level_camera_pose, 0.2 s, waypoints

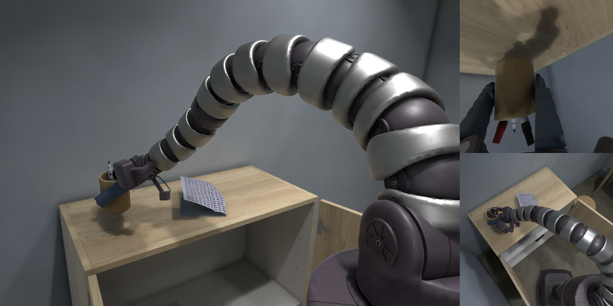R -357 413 857, -78 61 11, -13 0 -99, 93. Camera 488, 1 29 96, 100 -3 0
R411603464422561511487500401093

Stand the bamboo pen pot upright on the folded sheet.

R416597467422562510487500401084
